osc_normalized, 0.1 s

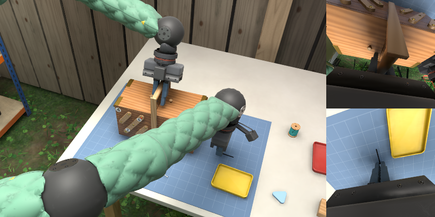R 1032 -26 29, 0 0 -100, -62 -79 0, 3. L 871 110 165, -24 -36 -90, 83 -56 0, 16. Camera 690 -604 880, 18 68 -71, 97 -26 0

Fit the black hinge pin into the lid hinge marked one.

[-0.010, -0.028, 0.062, -0.008, 0.013, 0.109, 1.00, 0.001, -0.006, 0.002, 0.000, 0.000, 0.000, 1.00]
